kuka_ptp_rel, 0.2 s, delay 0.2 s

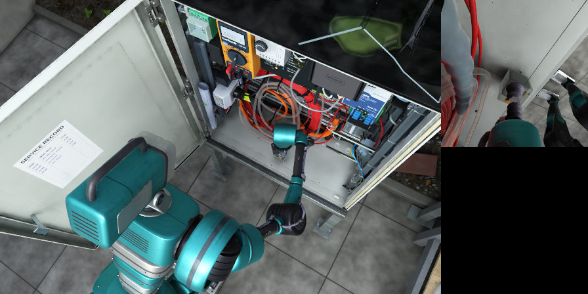R joints 71 21 -36 67 -147 91 -112, 514 -156 47, 0 -5 -100, -73 -69 4, 0. Torso joints 278. Camera 86 -318 1347, 24 27 -93, 52 -85 -12

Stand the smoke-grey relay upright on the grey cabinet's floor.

PTP_REL {A1 0.28, A2 0.02, A3 -0.64, A4 -0.65, A5 0.38, A6 -0.62, A7 0.08}
